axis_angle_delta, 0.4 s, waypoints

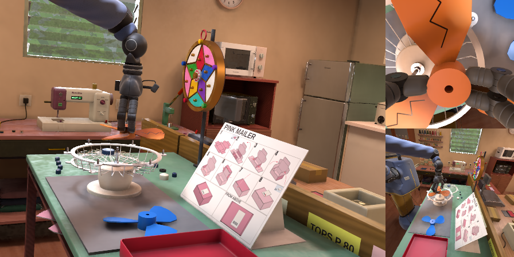R 711 -176 1091, 0 0 -100, -15 -99 0, 39, tips 0 -34 159, 15 27 160, -15 28 160. Base. Camera 639 -1498 1333, 20 97 -16, 98 -19 10

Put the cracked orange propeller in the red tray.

position: 3.0 -9.7 -0.6; rotation: -0.06 -0.03 -1.00 6.3; gripper: 2.4; thumb: 0.0 0.5 -0.2; index: 0.0 -0.4 -0.1; middle: 0.0 -0.5 -0.1
base: 0.0 0.0 0.0
